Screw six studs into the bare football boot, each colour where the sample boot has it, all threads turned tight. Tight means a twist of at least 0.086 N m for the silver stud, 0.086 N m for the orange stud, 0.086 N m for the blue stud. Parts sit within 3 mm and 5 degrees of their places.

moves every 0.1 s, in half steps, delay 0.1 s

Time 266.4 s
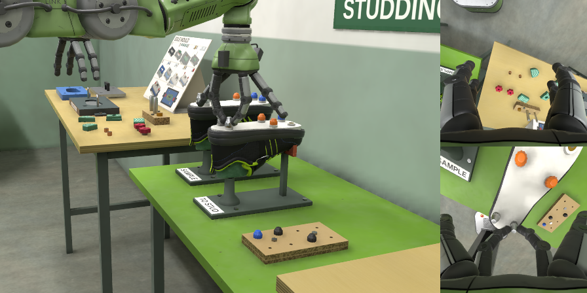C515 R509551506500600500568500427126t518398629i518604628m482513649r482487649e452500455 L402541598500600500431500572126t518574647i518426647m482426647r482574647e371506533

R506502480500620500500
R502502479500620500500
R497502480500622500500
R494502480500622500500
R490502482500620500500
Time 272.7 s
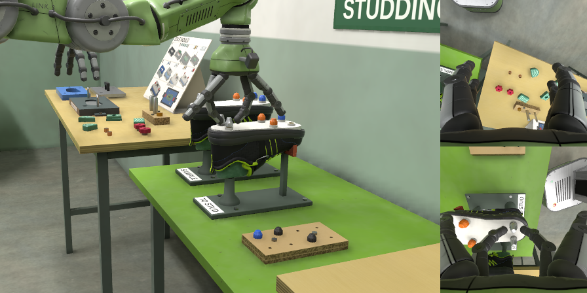C515 R508551500500600500419500441126t518399630i518604628m482520647r482480647e450503451 L402541598500600500431500572126t518574647i518426647m482426647r482574647e371506533

R510498513501380499500e511490511
R506498514501382499500
R503498514501380499500e508492511
R500498517501380499500e506492511
R496498516500382500500e506498511
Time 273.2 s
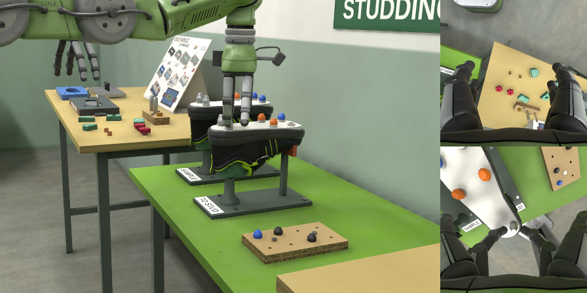C515 R510551504500600501513501401126t518399630i518604628m482520647r482480647e452501454 L402541598500600500431500572126t518574647i518426647m482426647r482574647e371506533

R491498514500382500500
R489498511501380499500
R486500511501384499500e496494504
R487500507500404500500e496500504
R490498504500430500500
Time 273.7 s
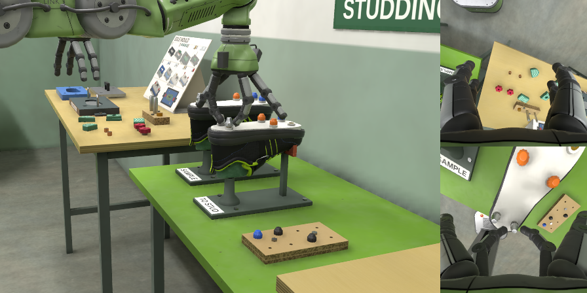C515 R508551507500600500590500457126t518399630i518604628m482520647r482480647e451499455 L402541598500600500431500572126t518574647i518426647m482426647r482574647e371506533

R494498500500462500500
R496498499500486500500
hold
hold
R500500497m500492500r500509500
Rm500489500r500510500
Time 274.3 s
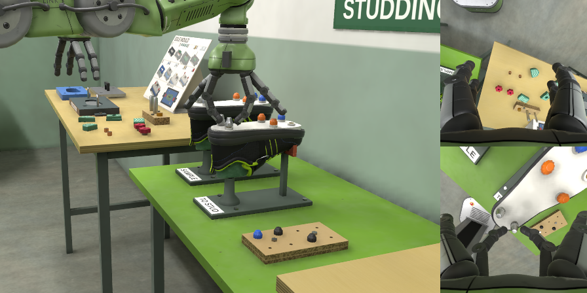C515 R507551508500600500596500473126t518399630i518604628m482519647r482480647e451498455 L402541598500600500431500572126t518574647i518426647m482426647r482574647e371506533

Rr500511500
Rm500491499
Rm500487497r500509499
Rm500486496r500514497
Rr500515496
Rr500515495
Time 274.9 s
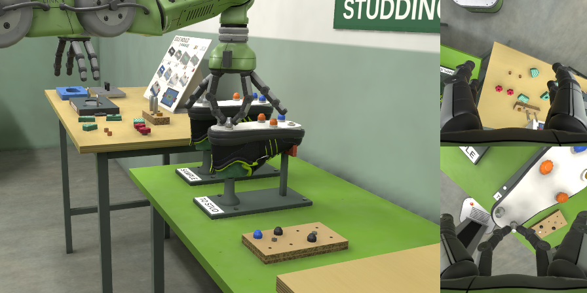C515 R507551507500600500596500473126t518399630i518604628m482513649r482488649e451498455 L402541598500600500431500572126t518574647i518426647m482426647r482574647e371506533

Rt500499499m500486495
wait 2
R501502496500524500500
R506502494500550500500
R510502490501582501500
R511502486501606499500
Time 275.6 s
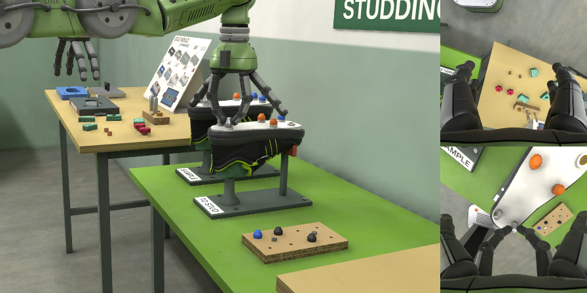C515 R508551507499600500583500444126t518398629i518604628m482513649r482489649e452500455 L402541598500600500431500572126t518574647i518426647m482426647r482574647e371506533

R510502484500618500500
R507504482500622500500
R504504479500622500500
R499502479500622500500
R494502477500622500500
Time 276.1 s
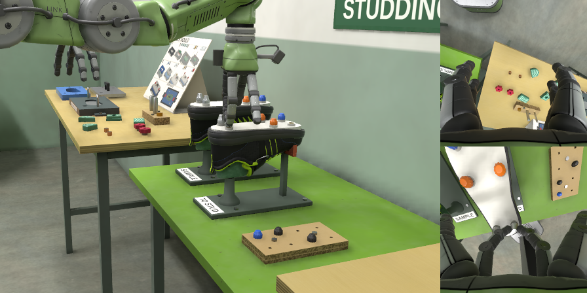C515 R510551503500600501492501400126t518398629i518604628m482513649r482488649e453506454 L402541598500600500431500572126t518574647i518426647m482426647r482574647e371506533

R492502480500620500500
R487502482500620500500
R485502484499622501500
R482502487499622501500e492510494
R480502491499620501500
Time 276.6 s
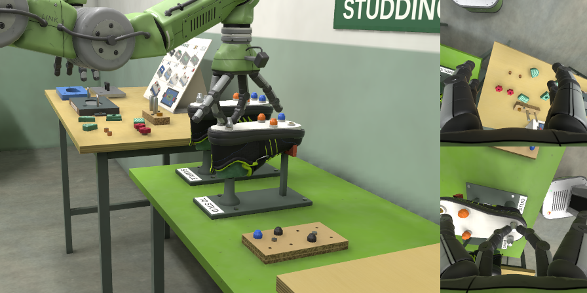C515 R508551499500600500409501459126t518398629i518604628m482513649r482488649e451511452 L402541598500600500431500572126t518574647i518426647m482426647r482574647e371506533

R479502496500620500500
R479502498499620501500
R480502503499620501500
R482502507499620501500
R483502511500620500500
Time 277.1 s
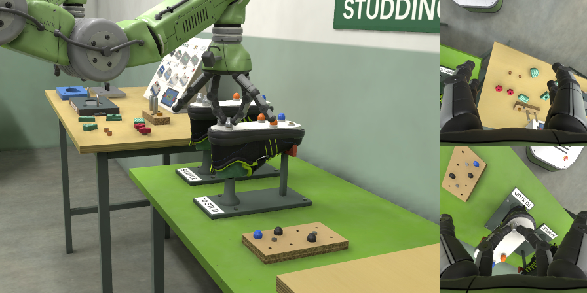C515 R503551500501600500420501560126t518398629i518604628m482513649r482488649e449516452 L402541598500600500431500572126t518574647i518426647m482426647r482574647e371506533

R484502513501618501500
R489502514501618501500
R493502516500620503500
R497502517500620503500
R500502517501620501500
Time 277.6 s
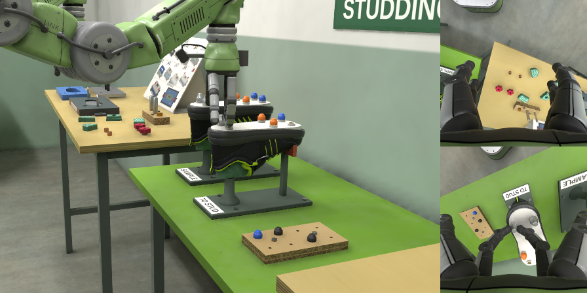C515 R502551504500600499513501599126t518398629i518604628m482513649r482488649e450516454 L402541598500600500431500572126t518574647i518426647m482426647r482574647e371506533

R504502516500620500500
R508502514500620500500
R511502511501620501500
R513502507501620501500
R514502503501620501500
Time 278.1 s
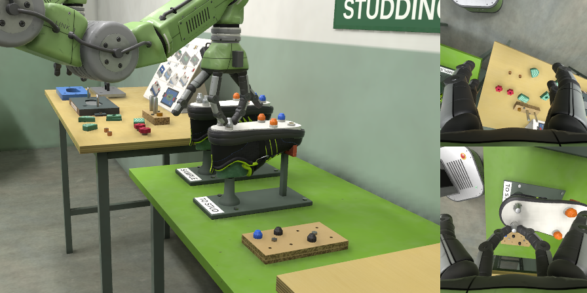C515 R504551507500600499593500536126t518398629i518604628m482513649r482488649e453516457 L402541598500600500431500572126t518574647i518426647m482426647r482574647e371506533

R517502500500616500500
R514502497501596499500
R510500496501570499500
R504500496501538499500
hold
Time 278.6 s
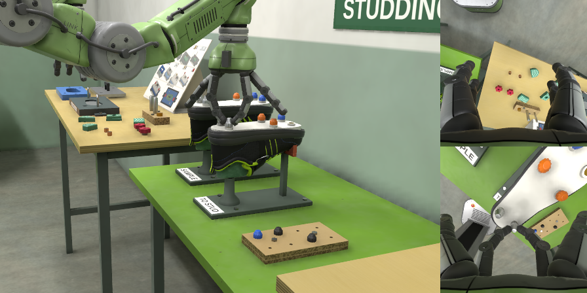C515 R507551507500600500593500464126t518398629i518604628m482513649r482489649e455516458 L402541598500600500431500572126t518574647i518426647m482426647r482574647e371506533

R499502499501502501500
hold
hold
Rm500504500r500494500
Rm500507500r500490500
Rm500510500r500489500
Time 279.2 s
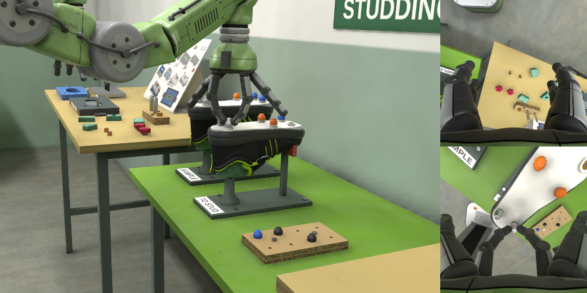C515 R507551507499600500593501463126t518398629i518604628m482515649r482487649e455516458 L402541598500600500431500572126t518574647i518426647m482426647r482574647e371506533

Rm500509501
Rm500502499r500499499
Rm500498498
Rm500496498r500502498
Rt500501501
Rm500499499
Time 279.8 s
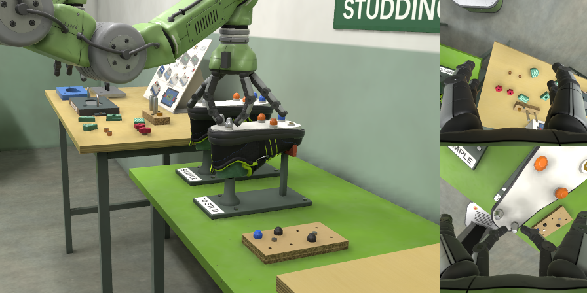C515 R507551507499600500593501463126t518399630i518604628m482519647r482481647e455516458 L402541598500600500431500572126t518574647i518426647m482426647r482574647e371506533

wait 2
R496498499500476500500
R490498499500450500500
R486498497500420500500
R483498497500398500500
R482498496501386499500
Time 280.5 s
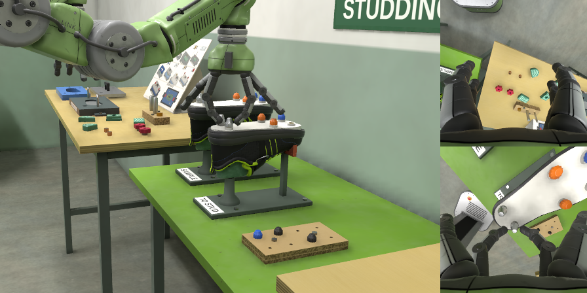C515 R506551507499600500600501504126t518399630i518604628m482519647r482480647e453514457 L402541598500600500431500572126t518574647i518426647m482426647r482574647e371506533

R482498493501384499500
R485500487500384500500
R489500486500386500500
R492500483500386500500
R493498482500386500500
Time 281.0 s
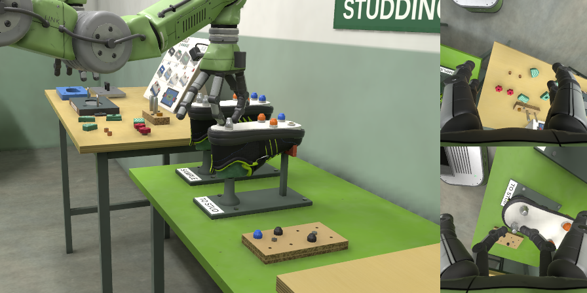C515 R502551505500600500549500587126t518399630i518604628m482519647r482480647e449511453 L402541598500600500431500572126t518574647i518426647m482426647r482574647e371506533

R496498482500384500500
R500498480500384500500
R504498482500384500500
R507500482499384499500
R510500484499384499500
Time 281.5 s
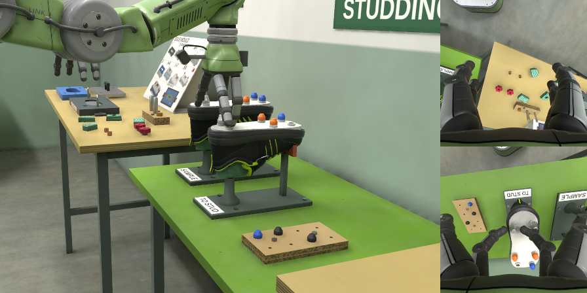C515 R502551501500600500450500587126t518399630i518604628m482519647r482480647e446506450 L402541598500600500431500572126t518574647i518426647m482426647r482574647e371506533

R511500486500384500500e504492499
R513498490500384500500e510500501
R516498493500384500500e511498503
R517498497500384500500e511494506
R517500500500384500500e513492507
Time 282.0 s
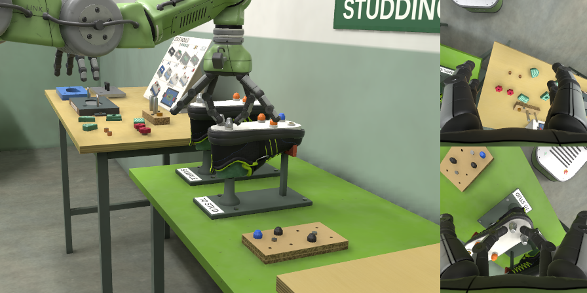C515 R506551499500600500400500501126t518399630i518604628m482519647r482480647e448504450 L402541598500600500431500572126t518574647i518426647m482426647r482574647e371506533

R516500504501384499500
R514498506501384499500e513492510
R511498509501386499500
R510498513500386500500e513494513
R506500514500384500500
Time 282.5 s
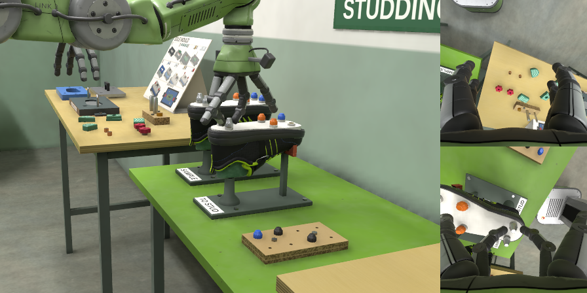C515 R510551501500600500447500415126t518399630i518604628m482519647r482480647e451502452 L402541598500600500431500572126t518574647i518426647m482426647r482574647e371506533

R501500516501384499500
R499500516501384499500e504492510
R496502516501388499500e504496510
R494502511500406500500
R493502507500432500500
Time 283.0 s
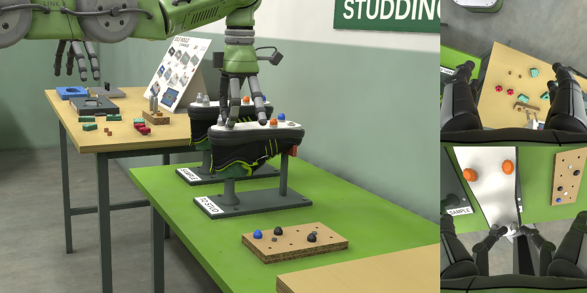C515 R510552505500600500543500410126t518399630i518604628m482519647r482481647e452499455 L402541598500600500431500572126t518574647i518426647m482426647r482574647e371506533

R494500503500462500500r500499500
hold
hold
hold
R500500497m500490500r500510500
hold
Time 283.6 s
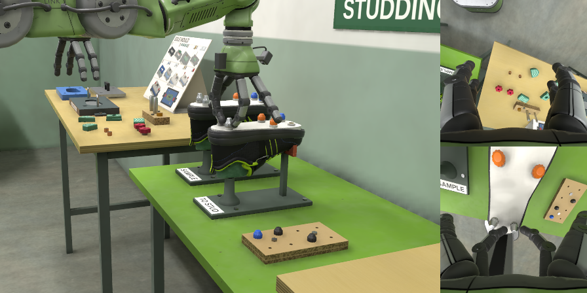C515 R509552506500600500563500423126t518399630i518604628m482519647r482480647e452499455 L402541598500600500431500572126t518574647i518426647m482426647r482574647e371506533

hold
R499498499m500493499r500507499
Rm500489497r500511497
Rm500485495r500515496
Rm500482492r500517494
Rt500499499m500481492r500518492
Rr500518492
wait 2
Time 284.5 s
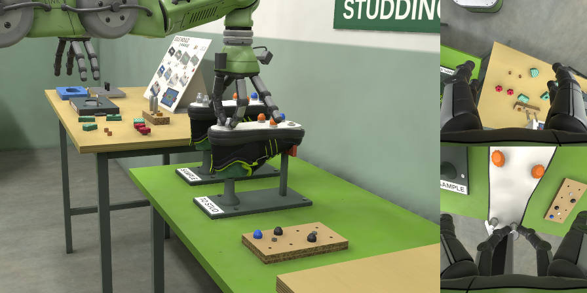C515 R509552506500600500563500422126t518398629i518604628m482513648r482487648e452499455 L402541598500600500431500572126t518574647i518426647m482426647r482574647e371506533

R501500496501522499500
R503500492501550499500
R503500486500580500500
R503500483500602500500
R500500480500614500500
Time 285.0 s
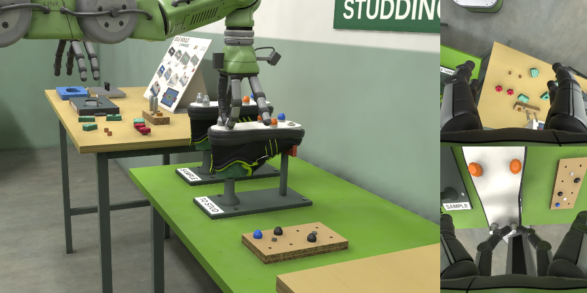C515 R510552504500600500517500401126t518398629i518604628m482513648r482487648e452502454 L402541598500600500431500572126t518574647i518426647m482426647r482574647e371506533

R497500480500616500500
R494500480500616500500
R490500482500614500500
R487500484500616500500
R485500487499616501500
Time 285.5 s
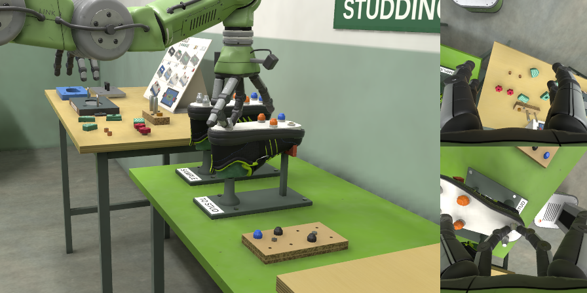C515 R509552500501600501424501435126t518398629i518604628m482513648r482487648e451508452 L402541598500600500431500572126t518574647i518426647m482426647r482574647e371506533

R482500490499616501500
R482500493500614500500
R480500497500614500500e493510499
R480500500499616501500e493498499
R482502504499616501500
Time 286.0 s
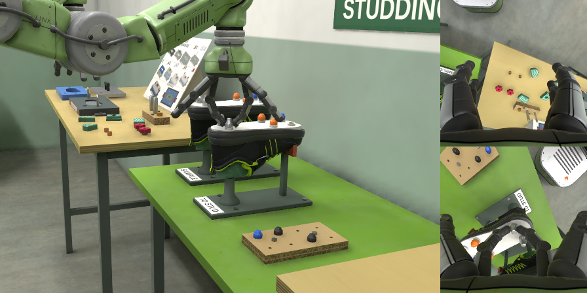C515 R504552499501600500405501531126t518398629i518604628m482513648r482486648e448512451 L402541598500600500431500572126t518574647i518426647m482426647r482574647e371506533

R484502507500616500500
R486500508500614500500
R489500511501614501500
R491500514501616501500
R494500514501616501500
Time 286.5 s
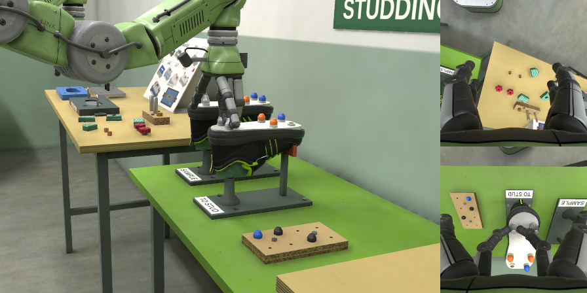C515 R502552502500600500477500597126t518398629i518604628m482513648r482487648e449517453 L402541598500600500431500572126t518574647i518426647m482426647r482574647e371506533

R497500514500616500500
R501500516500616500500
R506500514501616501500
R508500511501616501500
R511500509501616501500
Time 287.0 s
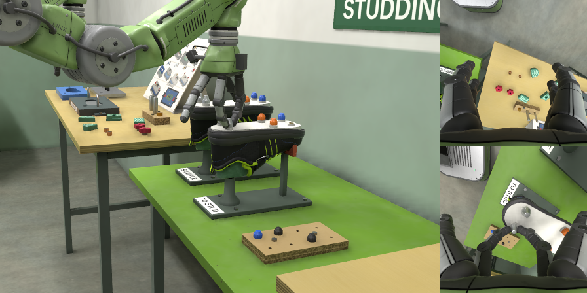C515 R503552506500600500572500570126t518398629i518604628m482514648r482487648e451517456 L402541598500600500431500572126t518574647i518426647m482426647r482574647e371506533

R513500507500612500500
R510500504501594501500
R507500504501568501500
R503498506503538500500
R500498506501514499500
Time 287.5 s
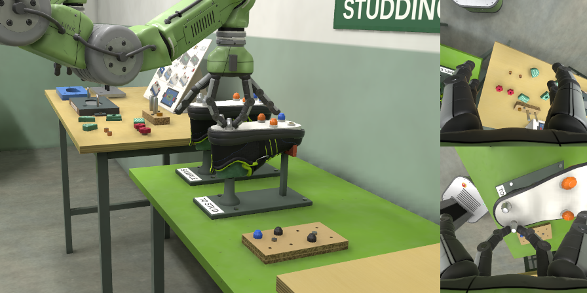C515 R506552506499600500600501505126t518398629i518604628m482512648r482488647e454517458 L402541598500600500431500572126t518574647i518426647m482426647r482574647e371506533

R497498506m500496498r500503499
Rm500494497r500505498
Rm500502499r500495499
Rm500505499r500491499
Rm500508499r500492498
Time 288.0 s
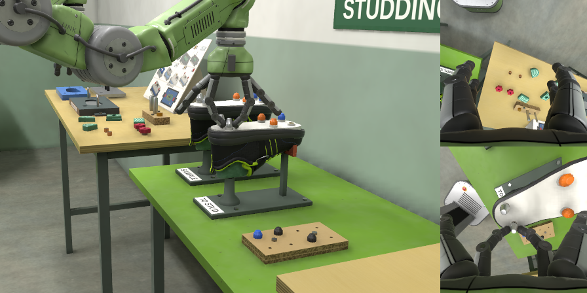C515 R506553507500600500600500504126t518398629i518604628m482515647r482484647e454518458 L402541598500600500431500572126t518574647i518426647m482426647r482574647e371506533

Rm500509500r500492500
Rm500503501r500498501
Rm500499500r500501501
hold
Rt500501501
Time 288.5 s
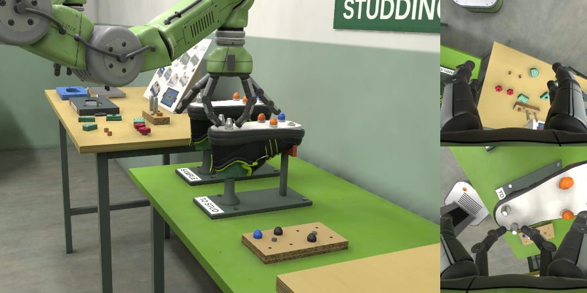C515 R506552508500600500600500505126t518398629i518604628m482520647r482479647e453518458 L402541598500600500431500572126t518574647i518426647m482426647r482574647e371506533

hold
hold
R492500497500460500500
R486500494500420500500
R484498493500400500500
R486496491500408500500
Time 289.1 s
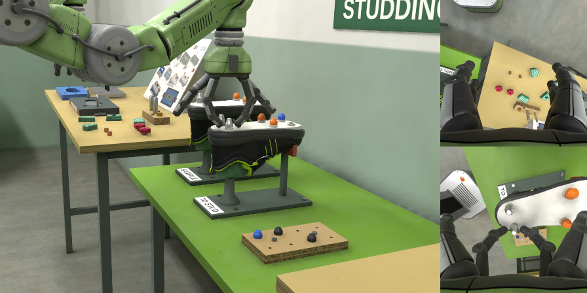C515 R504553507500600500592500539126t518399630i518604628m482520647r482480647e452516456 L402541598500600500431500572126t518574647i518426647m482426647r482574647e371506533

R490498493500440500500
hold
R501500499500496500500
hold
Rm500492500r500509500
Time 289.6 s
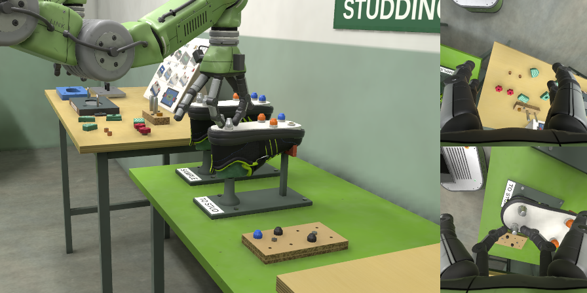C515 R503553506500600500572500569126t518399630i518604628m482520647r482480647e451515456 L402541598500600500431500572126t518574647i518426647m482426647r482574647e371506533

Rm500490500r500510500
hold
R497498497m500493499r500507499
Rm500489497r500511497
Rm500484495r500514496
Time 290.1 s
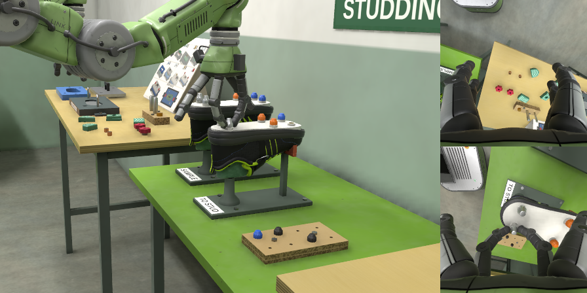C515 R503552506500600500572500569126t518399630i518604628m482514648r482487648e451515456 L402541598500600500431500572126t518574647i518426647m482426647r482574647e371506533

Rm500482493r500517493
Rt500499499m500481492r500519492
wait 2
R504498501500540500500e506496506
R510498504500578500500e510490507
R513500504500598500500e513494510
R513500501500592500500e513500507
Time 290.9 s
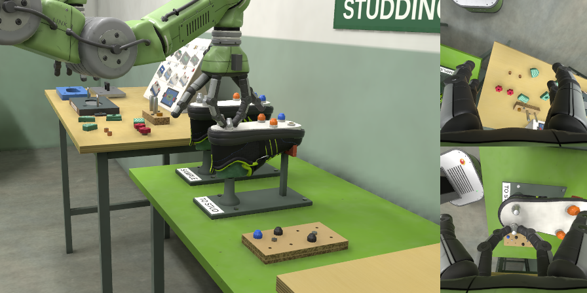C515 R504552507500600500595501533126t518398629i518604628m482514648r482488648e452514457 L402541598500600500431500572126t518574647i518426647m482426647r482574647e371506533

R507498499500560500500
hold
R499498496501506499500
hold
hold
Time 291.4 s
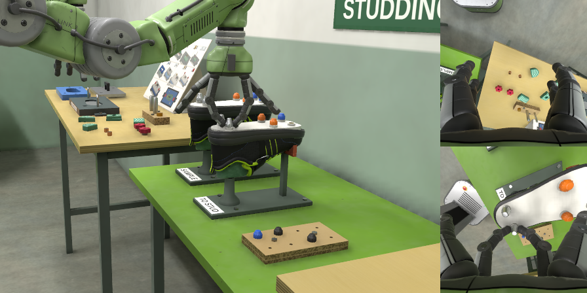C515 R505552508500600500600500506126t518398629i518604628m482514648r482488648e453515457 L402541598500600500431500572126t518574647i518426647m482426647r482574647e371506533

Rm500504500r500494500
Rm500507500r500489500
Rm500509500
Rm500507500
Rm500501499r500500499
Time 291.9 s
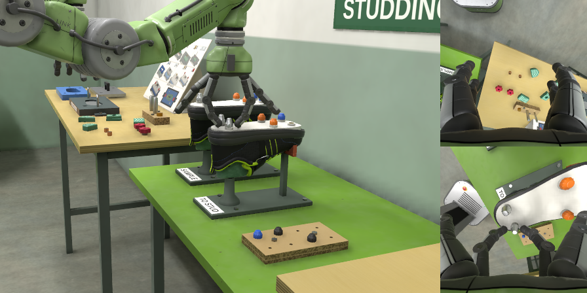C515 R505552507500600500600500506126t518398629i518604628m482522648r482478648e453515457 L402541598500600500431500572126t518574647i518426647m482426647r482574647e371506533

R500500500m500497499
Rm500497499r500503499
Rt500501501m500498499
hold
hold
R493498496500460500500
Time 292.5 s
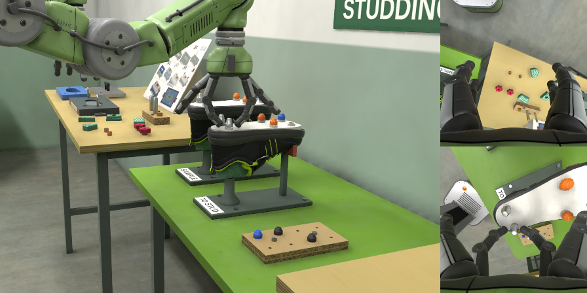C515 R505552508500600500600500506126t518399630i518604628m482519647r482480647e453515457 L402541598500600500431500572126t518574647i518426647m482426647r482574647e371506533

R489500494500422500500
R484500493500404500500
R486498491500410500500
R490498493500440500500
hold
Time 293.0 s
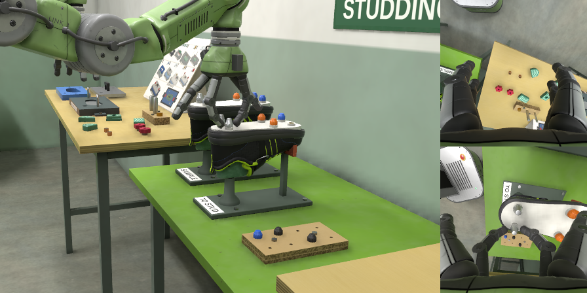C515 R503552507500600500576500565126t518399630i518604628m482519647r482481647e450512455 L402541598500600500431500572126t518574647i518426647m482426647r482574647e371506533

hold
hold
hold
Rm500492500r500508500
Rm500490500r500510500
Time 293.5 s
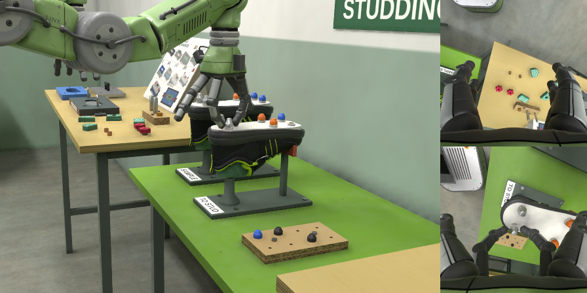C515 R503553506500600500573500569126t518399630i518604628m482519647r482481647e450512455 L402541598500600500431500572126t518574647i518426647m482426647r482574647e371506533

hold
Rm500491499
Rm500487497r500508498
Rm500484495r500511496
Rm500482493r500515494
Rt500499499m500481492r500517492
Rr500518492
Rr500518492
hold
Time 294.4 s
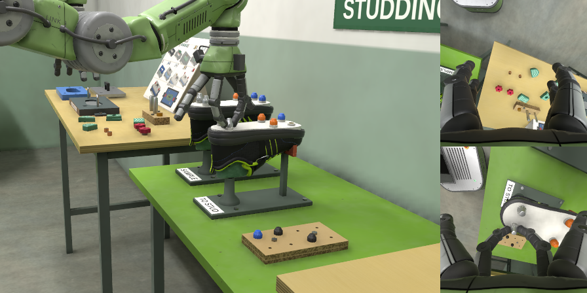C515 R503552507500600500573500569126t518398629i518604628m482514648r482487648e450512455 L402541598500600500431500572126t518574647i518426647m482426647r482574647e371506533

hold
R504500501500538500500e506496506
R508500503500578500500
R511498503500598500500
R514500500500594500500
R510500496500562500500e511504506
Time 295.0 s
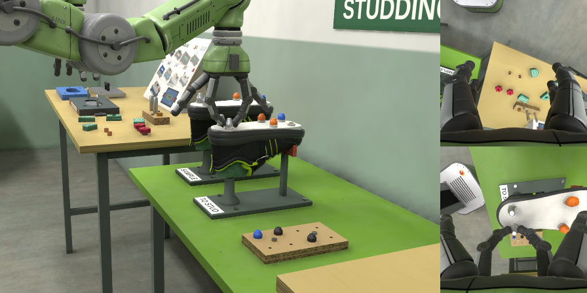C515 R505552508500600500599500517126t518398629i518604628m482514649r482488647e452514457 L402541598500600500431500572126t518574647i518426647m482426647r482574647e371506533

Re506498503
hold
hold
Rm500504500r500492500
Rm500507500r500490500
Rm500509500r500491499
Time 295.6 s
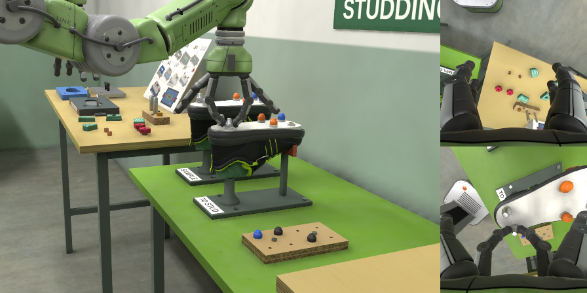C515 R505552508500600500600500507126t518398629i518604628m482516649r482486647e452514457 L402541598500600500431500572126t518574647i518426647m482426647r482574647e371506533

Rm500508500r500492500
Rm500501499r500498500
Rm500498499r500501500
Rm500497499
Rt500501501m500498499r500502500
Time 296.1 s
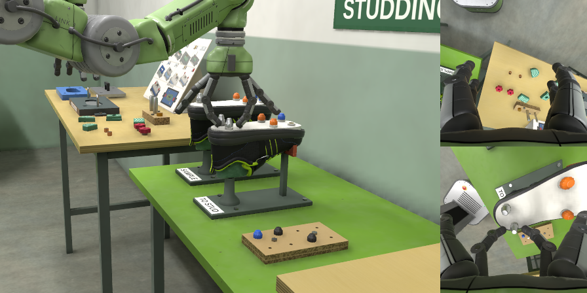C515 R506552507500600500600500506126t518398629i518604628m482521648r482479647e452514457 L402541598500600500431500572126t518574647i518426647m482426647r482574647e371506533

hold
hold
R499486499t500532517i500465519
R500472494t500538517i500459519
R507464473500498500500t500534512i500464514
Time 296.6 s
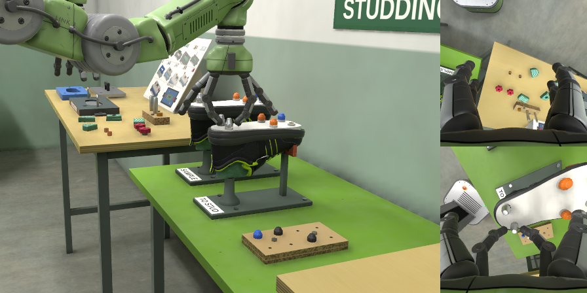C515 R506550507500600500600500506126t518423644i518579644m482520647r482480647e453512457 L402541598500600500431500572126t518574647i518426647m482426647r482574647e371506533

R513464448500490500500t500521503i500482503
R519476419500468500500t500515500i500488500
R522492400500446500500t500515500i500489500
R520512390499426501500t500515500i500488500
R519526391499412501500t500515500i500488500
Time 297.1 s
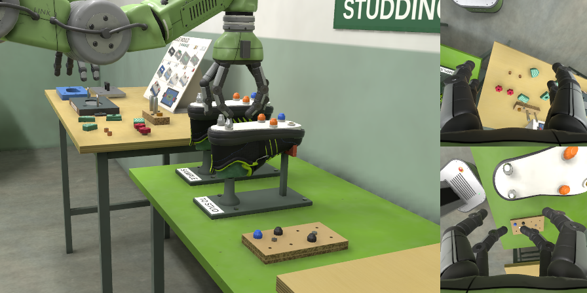C515 R510546487500600500592500540085t518453647i518553647m482520647r482480647e450508447 L402541598500600500431500572126t518574647i518426647m482426647r482574647e371506533

R518546398499406501500t500512500i500488500
R516564408500404500500t500512500i500488500
R510582422499404499500t500512500i500488500
R507594436499404499500t500512500i500488500
R506602452499404499500t500512500i500488500
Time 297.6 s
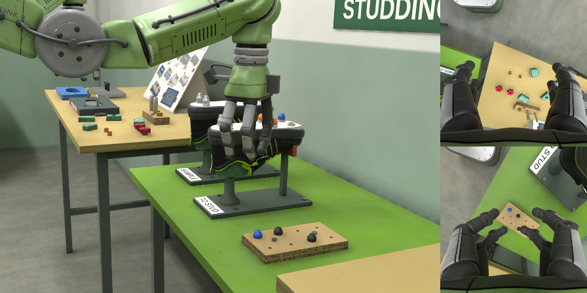C515 R514563466499600500531500595047t518472647i518536647m482520647r482480647e444514437 L402541598500600500431500572126t518574647i518426647m482426647r482574647e371506533

R503604463500406500500t500506500i500488500
R503598475500408500500t500504500i500488500
R503586483500416497500t500503499i500497499m500496499r500504499
R501562490500438497500t500507498i500494498m500490497r500510497
R500538494500460497500t500501500i500496500m500501500r500499500
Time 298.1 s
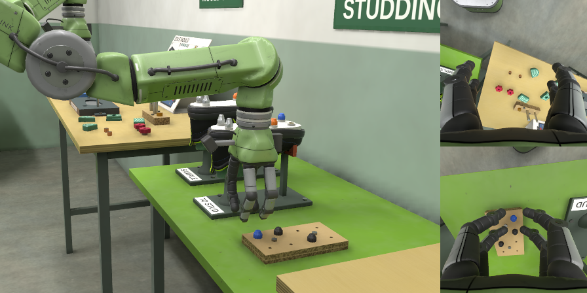C515 R515587459499600500458500591026t518482646i518523646m482516646r482484646e442520435 L402541598500600500431500572126t518574647i518426647m482426647r482574647e371506533

R500516497500480497500r500497501
R497506497t500497501m500506501
R499500499500500500500
hold
hold
